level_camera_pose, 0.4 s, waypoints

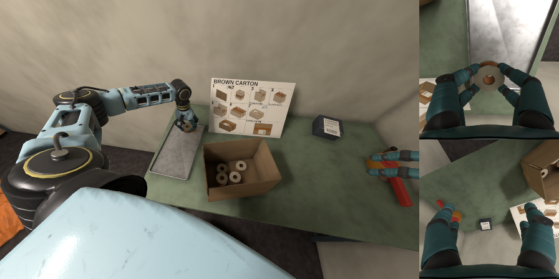R 437 302 109, 8 96 27, -88 -6 47, 112, tips 18 -66 131, 19 67 131, -19 66 131, -19 -66 131. L -114 563 480, 0 100 1, -99 0 16, 26, tips 20 21 130, 19 -21 130, -19 -21 130, -19 20 130. Base. Head 29 54. Camera 679, 0 82 58, 100 0 0
R609575277508596527412494547112t500500500i500500500m500500500r500500500 L472641370500600501401500516026t500500500i500500500m500500500r500500500 B500500500 E500500

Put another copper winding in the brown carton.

R609575277507596527412494547112 L477611365500600502401500510011t498474488i500539477m500539476r500463478
